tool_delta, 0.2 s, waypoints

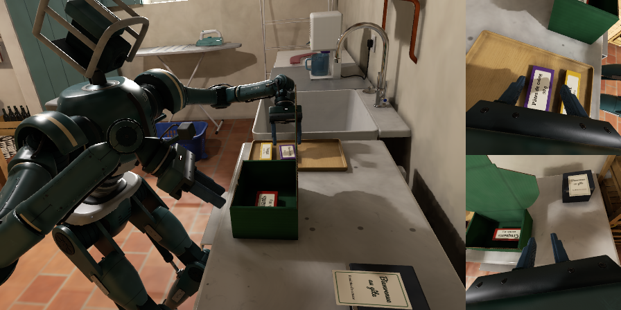R -63 369 574, 72 70 5, 7 0 -100, 30. L 140 495 1076, -5 76 -64, -100 -1 6, 71. Base. Camera 554, -4 44 90, 100 9 0

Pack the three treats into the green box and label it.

R500500500 L490498508500499501500 B500500500
